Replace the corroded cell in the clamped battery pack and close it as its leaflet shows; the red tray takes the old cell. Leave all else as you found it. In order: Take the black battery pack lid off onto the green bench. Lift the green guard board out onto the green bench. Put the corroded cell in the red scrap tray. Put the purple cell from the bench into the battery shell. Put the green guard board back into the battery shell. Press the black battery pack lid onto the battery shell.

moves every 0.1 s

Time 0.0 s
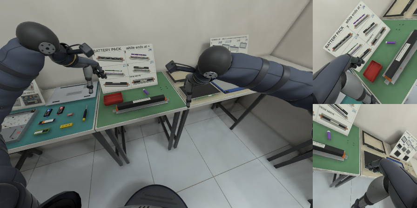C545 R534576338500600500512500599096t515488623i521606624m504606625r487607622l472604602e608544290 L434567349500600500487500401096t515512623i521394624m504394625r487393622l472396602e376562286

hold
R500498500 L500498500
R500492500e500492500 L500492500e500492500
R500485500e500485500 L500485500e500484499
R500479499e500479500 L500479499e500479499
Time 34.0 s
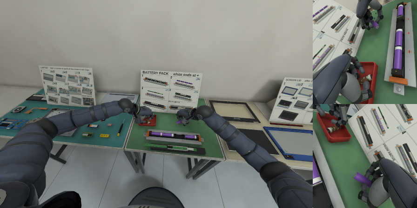C545 R540643348500600500456500590005t518533606i518560608m507545563r489543556l478542551e604606268 L485641349500600500418500443012t517472606i517434608m507456574r490460566l479461559e395584299

R494497477500517500500 L502497472500481500500
R494497478500517500500 L503498472499481500500
R494498477499518500500 L503499472499482500500
R494498477499518500500 L502499473500482500500
R494498478500517500500 L502500472500481500500e504512496
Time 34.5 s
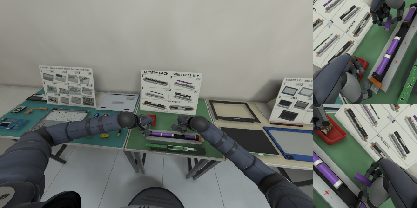C545 R537642336499600500488500599005t518533606i518560608m507545563r489543556l478542551e602613262 L487640333500600500443500418011t517472606i517434608m507456574r490460566l479461559e393590294

R494500478500517499500 L503500472500481500500
R494502478499517499500 L503501472500482500500
R494503479499516500500 L502502472500482500500
R496505487500510500500 L502503472499482501500
R498506496 L503505473499482501500
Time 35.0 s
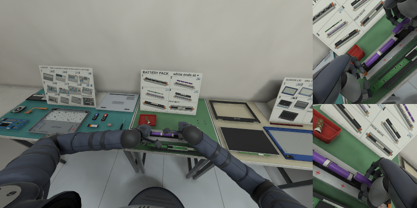C545 R535643327500600501514499599005t518533606i518560608m507545563r489543556l478542551e595620257 L488641318501600500475500403011t517472606i517434608m507456574r490460566l479461559e399600292

R501505500 L503508479500485501500
L502509486500489501500
R500500500 L501506493499494500500
hold
hold
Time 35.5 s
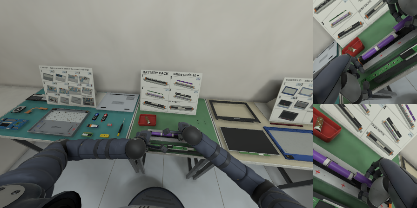C545 R535644326500600500513500599005t518533606i518560608m507545563r489543556l478542551e595620257 L488644313501600500489500401011t517472606i517434608m507456574r490460566l479460559e405607289

L500500500500500501500
hold
hold
R500502500
R500504500500499500500
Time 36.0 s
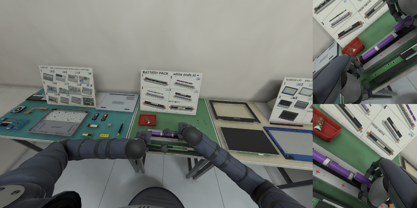C545 R535644327500600500513500599005t518533606i518560608m507545563r489543556l478542551e595620257 L488644313500600500490500401011t517472606i517434608m507456574r490460566l479461559e405607290

R500506500
R500506500t501503499
R502503500
R504501500
R503502500
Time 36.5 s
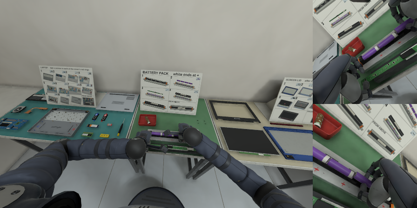C545 R536647327500600500512500599005t519532607i518560608m507545563r489543556l478542551e596620255 L488644313500600500489500401011t517472606i517434608m507456574r490460566l479460559e405607290

R500504500
R500506500
R499507500
hold
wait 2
Ri501495497
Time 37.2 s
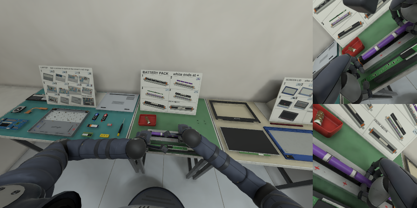C545 R536649327500600500513500599005t519532607i518560608m507545563r489543556l478542551e596621254 L488644313500600500489500401011t517472606i517434608m507456574r490460566l479460559e405607290

R500499499t500501499i500498499
Rt500499500i500501500
R500499500t500497500i500502500
R500497500t500496501i500503500
R500494500t500495500i500504500
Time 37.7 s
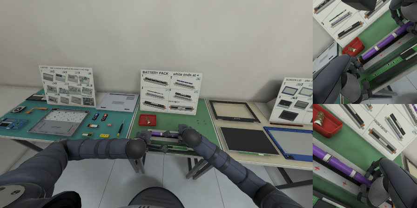C545 R535648326500600500512500599010t519529607i518563608m507545563r489543556l478542551e596621255 L488644313500600500489500401011t517472606i517434608m507456574r490460566l479460559e405607290

R500490500t499497500i499505500m500499505r500500503l501498504
R500486500m500499506r500499504l500499503e501495508
R500483500m500500506r501498507l501498506
R502484498t499501499i500499499m500500507r501498508l501499506 L498500500
R510489485t500503499i501496499m500499505r500499505l501499504 L488498501
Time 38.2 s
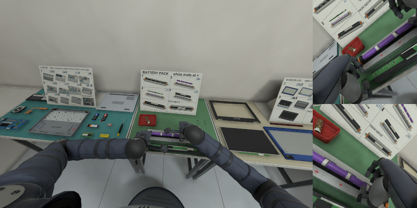C545 R536640325500600500513500599013t517527606i517567608m507544572r490540564l479539558e596619257 L487644313500600500489500401011t517472606i517434608m507456574r490460566l479460559e405607289

R520495470500499500500t500501500i500499500m500499504r500500503l500500503 L480496501
R525502463t500503499i500498499m500500501l500500501 L486497500
R525506464t500500501i500501500 L497499500
R520509471499499500500 L511502499e510503506
R514510480 L520503499
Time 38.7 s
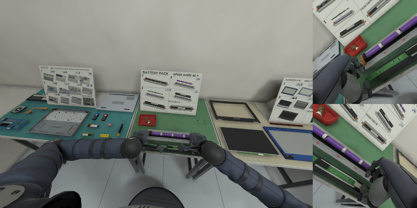C545 R548643308500600500511500599011t517528607i518566607m507544574r490540566l479539559e610614241 L486643313500600500489500401011t517472606i517434608m507456574r490460566l479461559e401605289

R507506490 L515502499
hold
Rt500500499
L499500500
R500501500 L500501500
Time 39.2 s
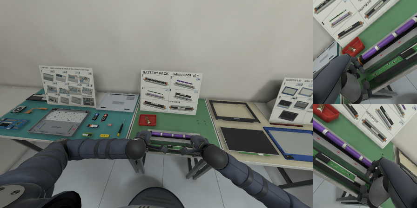C545 R549644306500600500511500599011t517528606i518566607m507544574r490540566l479539559e613613237 L488644313500600500489500401011t517472606i517434608m507456574r490460566l479460559e405607290

R501503500 L501504501
R501506500 L500507501
R500506500 L499508500
R499505500 L499507500
R499505500 L500505500
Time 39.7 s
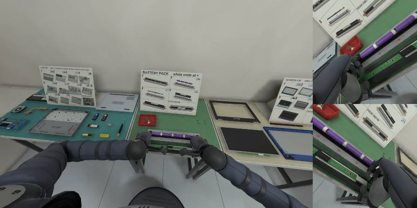C545 R549647306500600500511500599011t517528606i518566607m507544574r490540566l479539559e613613236 L488647313500600500489500401011t517472606i517434608m507456574r490460566l479460559e405608289

R500504500 L500503500
hold
hold
Rt500504500i500496500 L500500500t500496500i500505500
Rt500505500 Li501505500
Ri500495500 Li501506500
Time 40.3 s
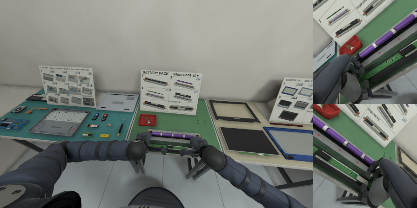C545 R549647306500600500511500599007t517531606i518563608m507544574r490540566l479539559e612614236 L488648313500600500489500401007t517469607i518438608m507456574r490460566l479460559e405608288

Ri500495500 Lt501498500i501506500
Ri500495500 Lt500498500i500505500
Rt500501500i501495500 Lt500498500i500506500
Rt500502500i501495500 Lt500501499i500502499
Rt500499500i500499500 Lt501498498i501503497m500500497r500499498l500500498
Rt500502498i500498498m500500499r500500499l500500499 L500501500r500500497
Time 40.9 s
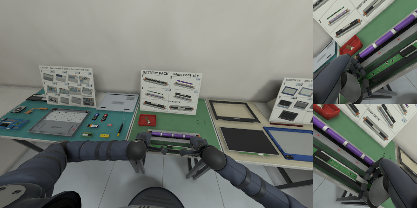C545 R549647306500600500511500599002t517533607i519557609m507544574r490540566l479539559e612613236 L488648313500600500489500401003t518468606i519444608m507456574r490460565l479460559e405608288

Rt500503498i500497498m500500497r500500497l501500497 Lt501495498i501504498m500500497r500500497l501500497
Rt501505498i501496498 Lt500497499m500500497r500500497
Rm500500497r500500497 Lm500500497r500500497l501500498
Rt501503499m500500497r500500497l500500498 Lm500500497r500500497l500500498
Rm500500497l500500498
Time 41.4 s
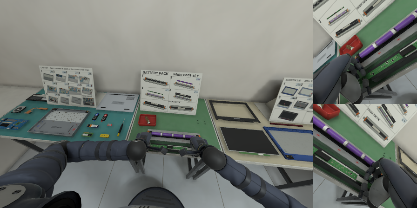C545 R549647306500600500511500599001t518534606i519557608m507544570r490540562l479539556e612613236 L488648313500600500489500401002t518466606i519443608m507456569r490460561l479460555e405608288

Rm500500497r500500497l500500498 Lm500500497r500499498l500500498
Rm500500497r500500497l500501498
R500499500 L500499500
R500497500m500501498r499501498l500501498 L500497500m500500498r500499499l500499499
R500493500 L500493501
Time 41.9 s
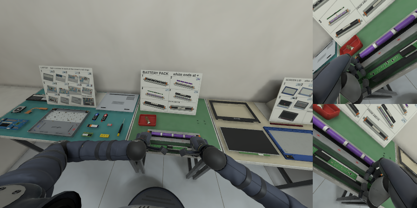C545 R549647306500600500511500599001t518534606i519557608m507544566r490540558l479540553e613613236 L488647313500600500489500401002t518467607i519443608m507456565r490459559l479460553e405608288

R501489502 L501489502
R505485513m500500499r500502499l500501500e503495514 L505485512r499499499
R510484524 L510484524
R513489532 L513489532e513491518
R514496534 L514495533
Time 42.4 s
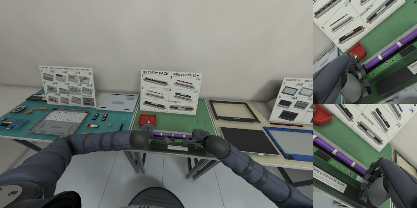C545 R553640315500600500511500599002t518534606i519557608m507545564r490543557l478541552e614611243 L492640322500600500489500401002t518467607i519443608m507456564r490458558l478459553e409605295

R512501528 L512500527
R508504520 L508504519
R504505510 L504505510
R501505503 L501505503
L500504500
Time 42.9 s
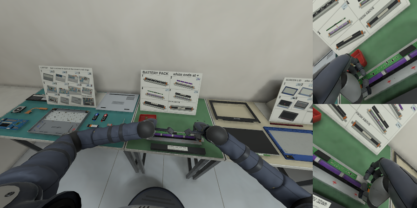C545 R557642325500600499511501599002t518534606i519557608m507545564r490543557l478541552e613610246 L496642331500600500489500401002t518467607i519443608m507456564r490458558l478459553e413605297

R499501499
hold
hold
R500502500
R500503500 L500501499
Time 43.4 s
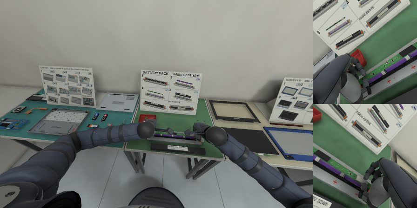C545 R557643325500600500511500599002t518534606i519557608m507545564r490543557l478541552e613610246 L496643331500600500489500401002t518467607i519443608m507456564r490458558l478459553e413605297

R500504500 L500502499
R500505500 L500504500
R500505500 L500505500
R500504500 L500504500
R500502500 L500502500
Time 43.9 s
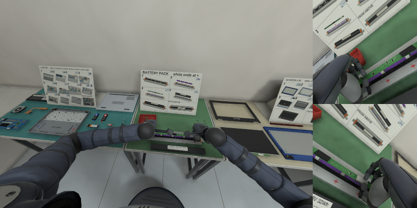C545 R557645325500600500511500599002t518534606i519557608m507545564r490543557l478541552e613611245 L496645331500600500490500401002t518467607i519443608m507456564r490458558l478459553e413605297

hold
hold
L500501500
L500502500
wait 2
Ri500497499 Li500504498
R500500500t500501500i500499500 L500500500t500499500i500501500
Rt500499500i500501500 Lt500501500i500499500
Rt500497500i500502500 Lt500503500i500498500
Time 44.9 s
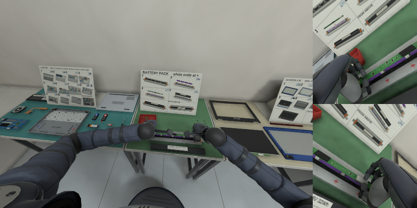C545 R557645325500600500511500599002t518534606i519557608m507545564r490543557l478541552e613611245 L496645331500600500489500401002t518467607i518443609m507456564r490458558l478459553e413606296

Rt500496501i500504500 Lt500504501i500496500
Rt500495500i500505500 L500499500t500505500i500495500
R500498500t500496500i499508500m500499504r500500503l500500502 L500497500t500504500i499492499m500501504r500502503l500500502
R500495500m500500506r500498506l501498505 L500495500m500500506r501503504
R500492500m500500506 L500492500m500501507r500501506l501501505
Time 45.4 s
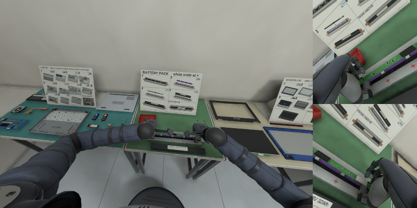C545 R557644325500600500511500599012t518528606i518566608m507544568r490542560l478541554e613611246 L496644331500600500489500401012t518473607i518434608m507457568r490460560l478459554e413605297

R501490497t499497500i499504500m499500506r500500503l500500503 L500489497t499503500i499496500m499500506l501501504
R503490484t499493500i499507499r500500502l500500502 L503489484t499507501i499493500r500499503l500501504e503500502
R505492470r500499503l500500502 L506492470r500500502l500501502e506504500
R507500462i499504500m500500501 L507499463t500504499r500500502e508510495
R506508462 L507507463500500500500t500501499e508513492
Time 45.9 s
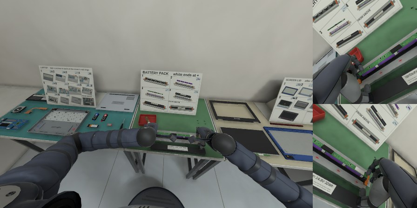C545 R559640314500600500511500599023t517521606i517573607m506544574r490540565l478540559e618607238 L498640320500600500489500401023t517480607i517427607m506457574r490460565l478461559e415607296

R504513472 L505513472
R502515484 L503514484
R501510493 L501510493
hold
Lm500500501
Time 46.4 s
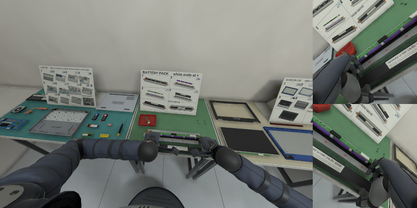C545 R560645305500600500511500599023t517520606i516574608m506544574r490540566l478540559e621605230 L499645311500600500489500401023t517480606i517426607m506457574r490460566l478461559e417611293

hold
R500501500
R500504500 L499504500
R500508500 L499509500
R500510501 L500510500
R500510500t500504500i500496500 L500509501t500496500i500504500
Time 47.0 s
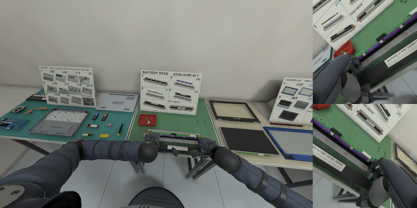C545 R560648305500600500511500599023t517520606i516574608m506544574r490540566l478540559e621605229 L499648312500600500489500401023t517480606i517426607m506457575r490460566l478461559e416612292

R500507500t500505500i500495500 L500507500t500495500i500505500
R500504500i501495500 L500504499
Ri501495500 L500502500t500497500i500505500
Ri501495500 Li500505500
Rt500502500i500497500 L500500500t500498500
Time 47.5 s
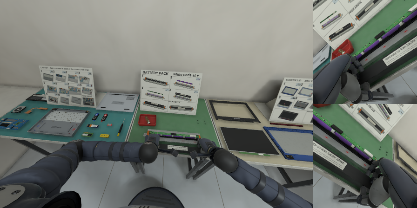C545 R560651305500600500511500599015t517525606i517567608m506544574r490540566l478540559e620606228 L499650312500600500489500401015t517475607i517432608m506457574r490460566l478461559e416612291

Rt500500499i500498498 Lt500500499i500502499
Rt501505498i501494497m500500498r500501498l501500498 Lt500495498i501506497m500500497r500500498l500499499
Rt501510496i502489495m500500497r500500497 Lt501491496i502510495r500500497l501500497
Rt501511496m500500497l501500497 Lt501489496i502511495m501500497l501499497
R500497500t501512496i502487495m500500497r500500497 L500497500t501488496i502513495m501500497r500500497
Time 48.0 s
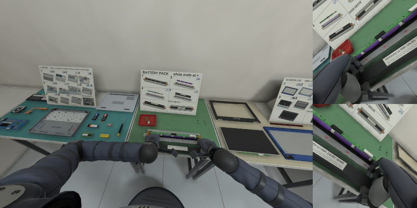C545 R560650305500600500511500599014t517526606i518566608m506544571r490540563l479540557e620606228 L499650312500600500489500401013t517474606i517434607m506457571r490460563l479460556e416612291

R500493500m500500497r500500497l500500498 L500493500m500500497r500500497l501499498
R500487500m500500497l500500498e504495506 L500487500m500500497l500500498
R500482501t501512495m500500497r500500497l500500498 L500481502m500500497r500500497l500500498
R498476511 L498476511e501489512
R496474522m500500497r500501497l500501498 L496474522m500500497r500499497l500499498
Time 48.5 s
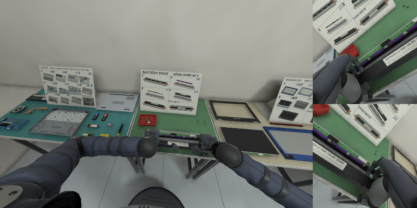C545 R560641309500600500511500599013t517526607i517566608m506544566r490540559l479540554e621604233 L498641315500600500489500401013t517474607i517434608m507457567r490460559l479460554e416610295

R494481532 L494481532
R493490537m500500497l500501498 L493490537
R494498532m500501498r500501499 L494498532m500499498r500499498l500499498
R496504523 L495504523
R499508511 L498506511
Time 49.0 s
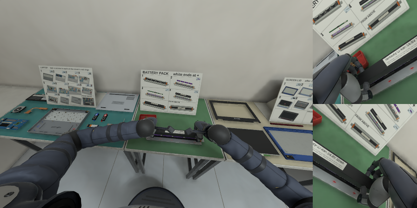C545 R557638323500600499511501599014t517526607i517566608m506545563r490541557l478541552e614609247 L496638330500600499489499401014t517474607i517434608m506456564r490458556l478458551e414604298

R501509503501500499500r499501499l500501499 L501506503m500499499r500498499
R501506500 L501504499
hold
R500500500
hold
L500500500
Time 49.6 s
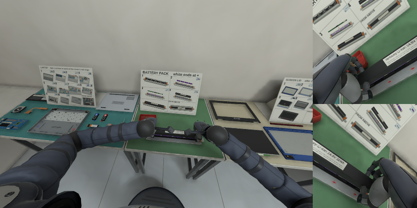C545 R557640325500600500510500599014t517526607i517566608m506545563r490542556l478542551e613610247 L496639331500600500489500401014t517474607i517434608m506455563r490457556l478458551e413604298

R500502499 L500502500
R500504499 L500503500
R500503499 L499503500
R499502499 L499502501
L499502501
